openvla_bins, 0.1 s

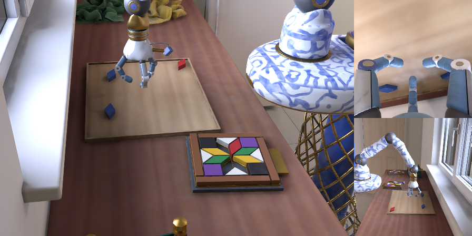R -116 -108 1303, -2 85 53, -64 40 -66, 44, tips 0 -30 133, 26 15 132, -26 15 133. Base. Camera 667, 3 -84 -54

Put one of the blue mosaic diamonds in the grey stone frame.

115 121 140 128 127 127 80 128 128 128 128 128 128 128 128 128 128 128 128
